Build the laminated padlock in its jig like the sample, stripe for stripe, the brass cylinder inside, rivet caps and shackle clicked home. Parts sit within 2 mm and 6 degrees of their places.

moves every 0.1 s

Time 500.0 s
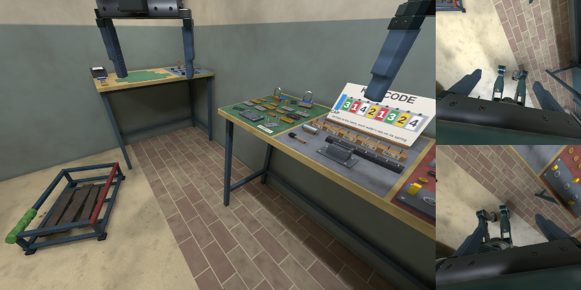C534 R557517301500600500600500495110e604490248 L467518331500600499600500496110e417481278 E502534

hold
R500499500 L500499500
R500495500e500495500 L500495500e500495500
R500489500e500489500 L500489500e500489500
R500484500e500483500 L500484500e500483500
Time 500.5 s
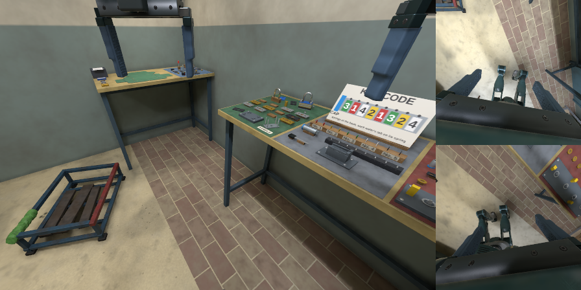C534 R557517301500600500600500495110e604489248 L467517331500600499600500496110e417481277 E502534

R500480500e500480500 L500480500e500480500
R500476500e499478500 L500476500e501478500
R500474500e498477501 L500474500e502478500
R500476500e499478500 L500476500e501479500
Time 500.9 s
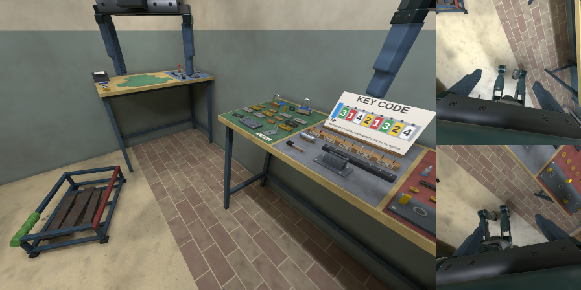C534 R557516301500600500600500495110e604489248 L467516331500600499600500495110e418480277 E502534

R500479500e500479500 L500479500e500479500
R500480500e500480500 L500480500e499479500
R500479500e500479500 L500479500e500479500
R500479500e500479500 L500478500e500479500
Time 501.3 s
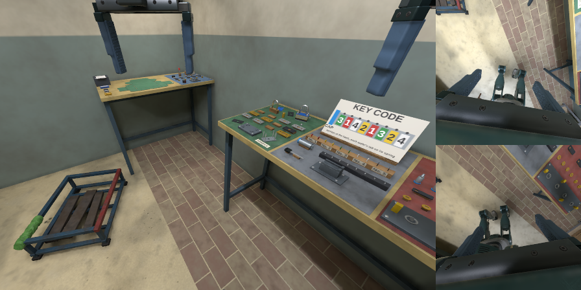C534 R557516301500600500600500495110e604489248 L467516331500600499600500496110e418480277 E502534

R500480500e500479500 L500480500e500479500
R500479500e500479500 L500480500e500479500
R500480500e500480500 L500480500e500479500
R500479500e500480500 L500479500e500480500
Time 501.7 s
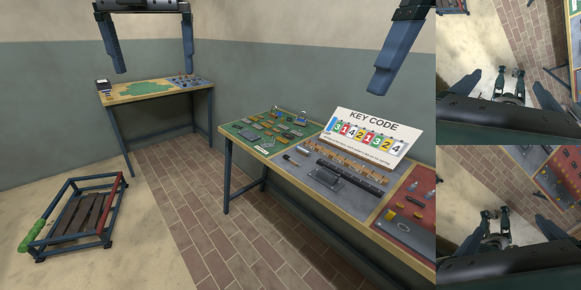C534 R557516301500600500600500495110e604488248 L467516331500600499600500496110e418479277 E502534

R500480500e500480500 L500480500e500480500
R500480500e500480500 L500480500e500480500
R500481500e501480500 L500482500e499480500
R500480500e500479500 L500480500e500479500
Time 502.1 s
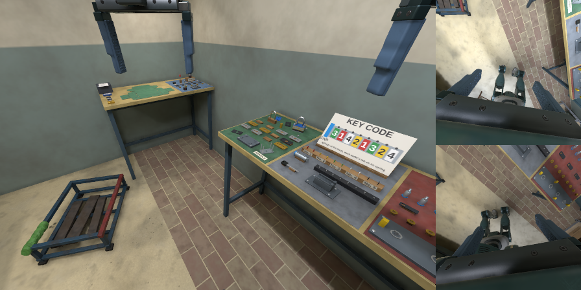C534 R557515301500600500600500495110e604488248 L467516331500600499600500496110e418479277 E502534

R500480500e500479500 L500480500e500479500
R500479500e500479500 L500478500e500479500
R500479500e500479500 L500479500e500479501
R500479500e500479500 L500479500e500479500
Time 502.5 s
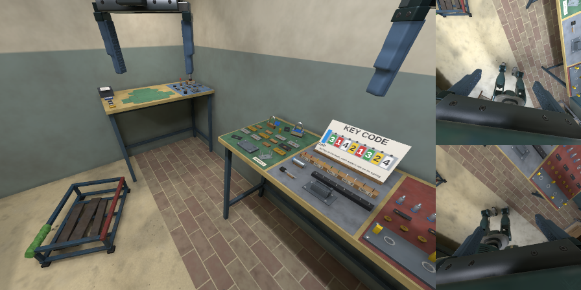C534 R557516301500600500600500495110e604489248 L467516331500600499600500496110e418480277 E502534

R500481500e501480500 L500481500e499480500
R500484500e502481500 L500484500e498480500
R500489500e502485500 L500489500e498483500
R500494500e501492500 L500494500e499491500
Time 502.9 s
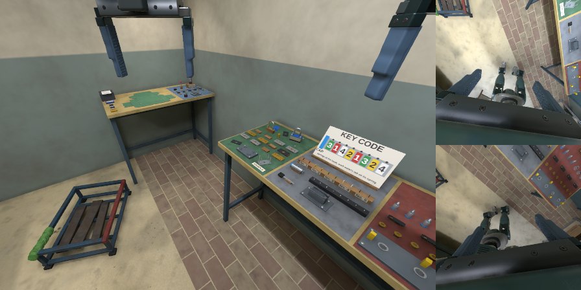C534 R557517301500600500600500495110e604490248 L467518331500600499600500496110e417481278 E502534

hold
hold
hold
B503502497
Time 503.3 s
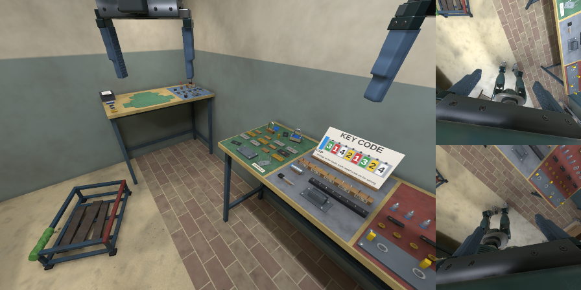C534 R557517301500600500600500495110e604490248 L467518330500600499600500496110e417481277 E502534

B509504492
B515507487
B521511482
B527514477
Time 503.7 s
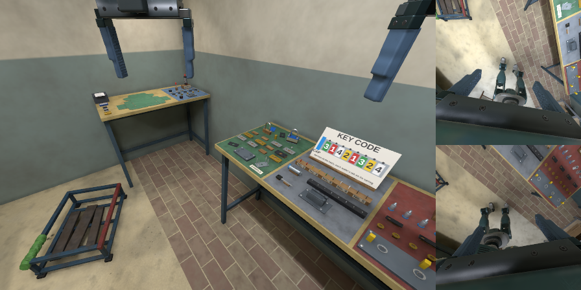C534 R557517301500600500600500495110e604490248 L467518330500600499600500496110e417481278 E502534

B533516472
B538518468
B543520463
B548522459
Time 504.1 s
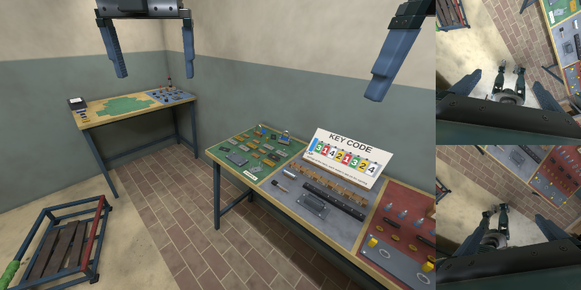C534 R557517301500600500600500495110e604490249 L467518330500600499600500496110e417481281 E502534

B552524456
B555526453
B559527450
B562528447
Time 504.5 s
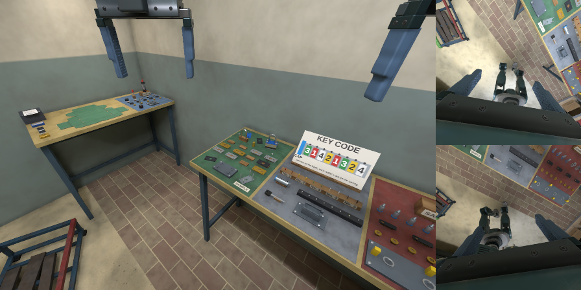C534 R557517301500600500600500495110e604490249 L467518330500600499600500496110e417481278 E502534

B564528446
B566529444
B567530443
B567531443
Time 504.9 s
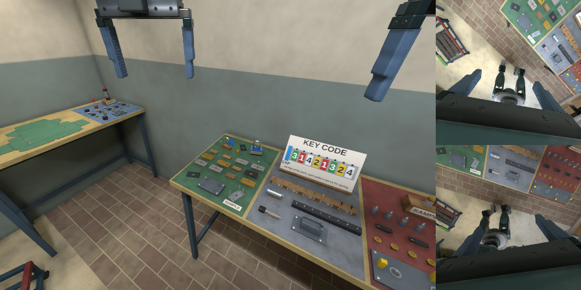C534 R557517301500600500600500495110e604490248 L467518330500600499600500495110e417481278 E502534

B567530443
B568530443
B567530444
B564529445
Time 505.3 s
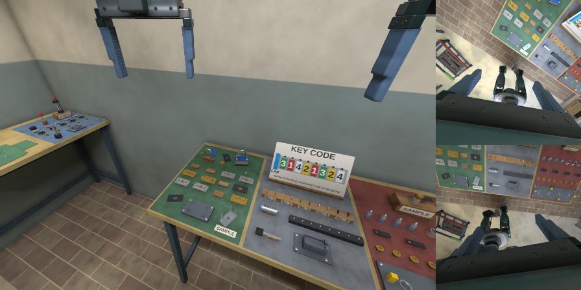C534 R557517301500600500600500495110e603490250 L467518330500600499600500496110e417481283 E502534

B562528447
B559527450
B556526452
B552524455
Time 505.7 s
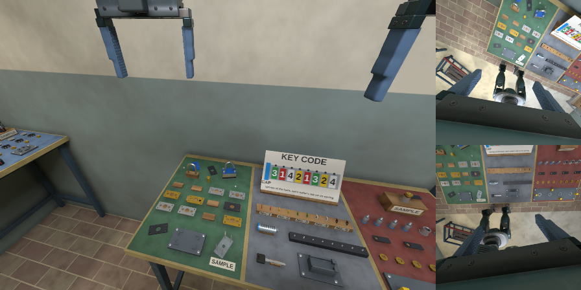C534 R557517301500600500600500495110e604490248 L467518330500600499600500495110e417481277 E502534

B548522459
B543520463
B538518467
B533516472
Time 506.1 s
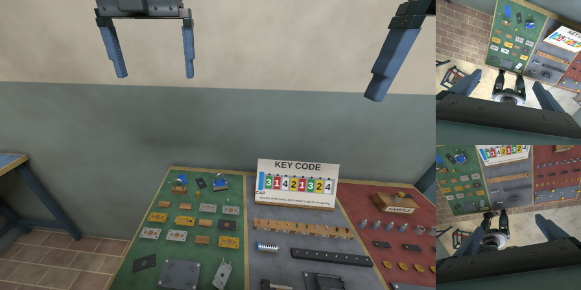C534 R557517301500600500600500495110e604490248 L467518330500600499600500496110e417481277 E502534

B528513477
B522511481
B516508486
B510505491
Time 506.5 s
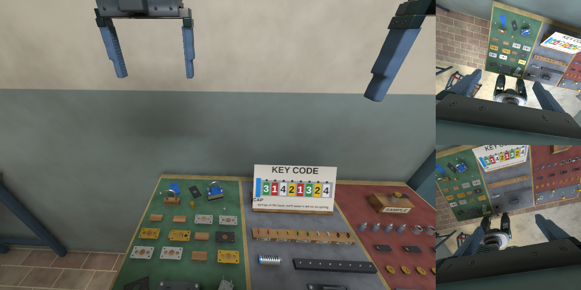C534 R557517301500600500600500495110e604490248 L467518330500600499600500495110e417481278 E502534

hold
hold
hold
E507508
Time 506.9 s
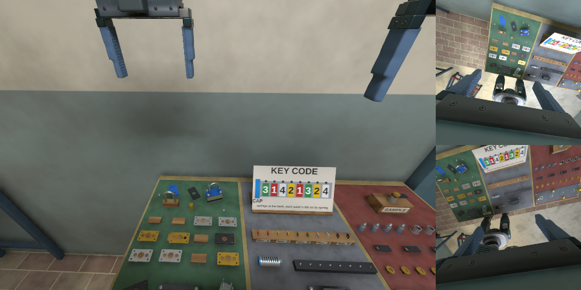C534 R557517301500600500600500495110e604490248 L467518330500600499600500495110e417481278 E502534

E524528
E542550
E550559
E540546
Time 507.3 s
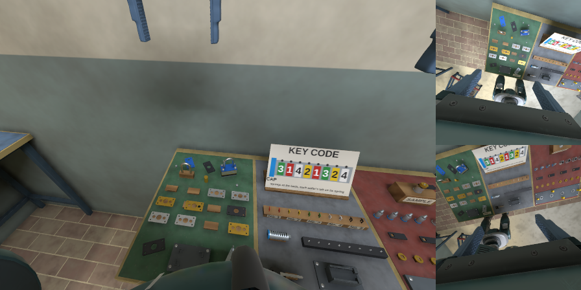C543 R567514293500600500598500482110e606486235 L481514335500600499598500482110e424477289 E509543

hold
hold
hold
hold
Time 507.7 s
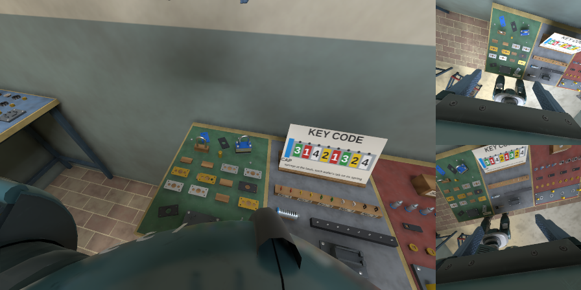C548 R572512288500600500597500474110e606484227 L490512336500600499597500474110e430475295 E514548

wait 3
L500502500
L502508500499500502500
L504518499498501505500e505506509
L506530499498502507500e506511515
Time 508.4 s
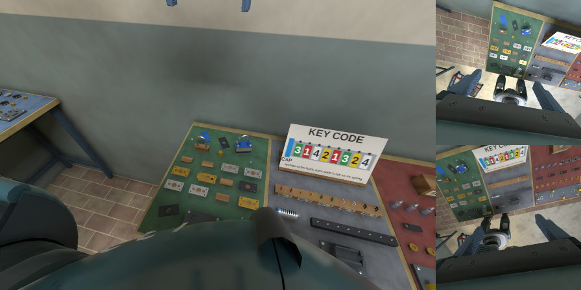C548 R572512288500600500597500474110e606484227 L490516336496600498596503474110e431476297 E514548

L507539497498502509500e508515519
L508547494498503510500e510520522
L510554491498505511500e512524525
L511558487498506511500e514529528
